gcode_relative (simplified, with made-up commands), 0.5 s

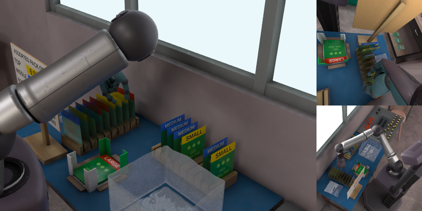R 464 274 158, 31 -18 -93, -78 51 -36, 15, tips 15 26 124, 15 68 126, 6 43 74, -10 40 66, -22 39 60. Base. Camera 51 -711 707, 43 77 -48, 87 -49 1

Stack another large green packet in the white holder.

G91 G1 X25.9 Y33.3 Z4.5 A0.2 B1.3 C20.6 S15.0
